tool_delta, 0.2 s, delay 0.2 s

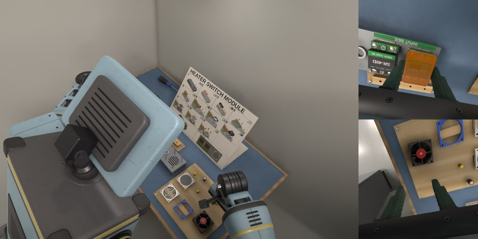R 179 849 302, 0 100 1, -59 -1 81, 52. L -92 911 676, 0 100 1, -63 0 78, 49. Base. Camera 973, 3 76 64, 100 -4 0

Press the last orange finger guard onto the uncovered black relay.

R501500500 L501500494499501500515 B500500500
